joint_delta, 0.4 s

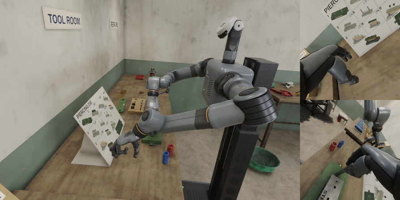R joints 52 43 -61 123 74 -60 -11, 419 75 140, 0 4 -100, -4 100 4, 7, tips 17 35 123, 24 56 124, 6 61 125, -14 42 56. L joints 32 100 -61 125 39 -37 70, 520 360 110, 0 1 -100, -100 -4 0, 65, tips 17 -6 123, 27 -87 125, 6 -87 125, -13 -40 66. Torso joints 686. Base. Camera 385 976 633, 7 -92 -38, -99 -10 6

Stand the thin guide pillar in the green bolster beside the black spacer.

R492498492496491508494493t502524490i499491497m500483491r500500500 Lt500500500i500500500m500499499r500500500 B500500500
